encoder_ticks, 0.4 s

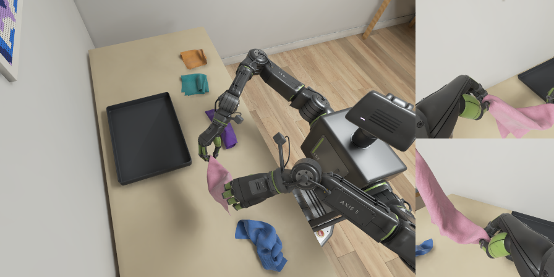R joints 113 62 -100 111 92 -46 58, 507 -155 965, 1 54 -84, 99 10 8, 0, tips 16 44 122, 20 58 125, 4 57 124, -13 54 122, -28 56 109. L joints 148 26 -116 96 98 -55 75, 519 37 1135, 26 -27 -93, -96 -1 -26, 0, tips 15 -43 122, 21 -56 125, 4 -55 124, -12 -52 121, -28 -53 110. Torso joints 258. Base. Camera 669 256 1835, -17 -49 -85, -95 32 0
3332,2748,915,3309,3100,1527,2702,0,16,44,122,20,58,125,4,57,124,-13,54,122,-28,56,109,3735,2349,730,3135,3160,1422,2902,0,15,-43,122,21,-56,125,4,-55,124,-12,-52,121,-28,-53,110,258,0,0,2048

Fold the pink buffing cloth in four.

3331,2748,916,3308,3101,1528,2704,0,17,53,118,20,50,122,4,56,123,-13,55,122,-28,56,109,3734,2348,731,3133,3160,1422,2901,0,17,-53,118,20,-48,122,4,-53,123,-12,-52,122,-28,-53,110,257,0,0,2048
